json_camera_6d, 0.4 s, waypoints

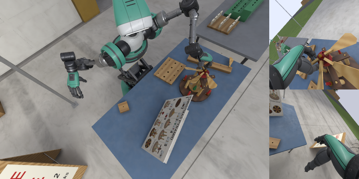R -340 -4 815, 13 46 88, -5 89 -46, 96, tips 15 -12 123, 21 106 124, 4 106 125, -13 107 122, -28 104 102. L 471 -153 847, 21 46 87, -97 21 12, 22, tips 15 -29 124, 24 -67 125, 7 -65 126, -10 -41 64, -22 -39 59. Base. Camera 1744, -13 -46 -88
{"right": {"position": [-0.340, -0.004, 0.815], "rotation": [0.990, -0.018, -0.140, -0.049, 0.888, -0.458], "gripper": 0.096, "thumb": [0.015, -0.012, 0.123], "index": [0.021, 0.106, 0.124], "middle": [0.004, 0.106, 0.125], "ring": [-0.013, 0.107, 0.122], "little": [-0.028, 0.104, 0.102]}, "left": {"position": [0.471, -0.153, 0.847], "rotation": [0.128, 0.864, -0.487, -0.970, 0.211, 0.119], "gripper": 0.022, "thumb": [0.015, -0.029, 0.124], "index": [0.024, -0.067, 0.125], "middle": [0.007, -0.065, 0.126], "ring": [-0.010, -0.041, 0.064], "little": [-0.022, -0.039, 0.059]}, "base": [0.000, 0.000, 0.000]}

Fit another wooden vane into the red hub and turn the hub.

{"right": {"position": [-0.340, -0.004, 0.815], "rotation": [0.990, -0.018, -0.140, -0.049, 0.888, -0.458], "gripper": 0.096, "thumb": [0.015, -0.012, 0.123], "index": [0.021, 0.106, 0.124], "middle": [0.004, 0.106, 0.125], "ring": [-0.013, 0.107, 0.122], "little": [-0.028, 0.104, 0.102]}, "left": {"position": [0.478, -0.183, 0.837], "rotation": [0.074, 0.872, -0.484, -0.977, 0.160, 0.138], "gripper": 0.026, "thumb": [0.015, -0.027, 0.125], "index": [0.024, -0.068, 0.125], "middle": [0.006, -0.067, 0.126], "ring": [-0.010, -0.041, 0.065], "little": [-0.021, -0.039, 0.059]}, "base": [0.000, 0.000, 0.000]}
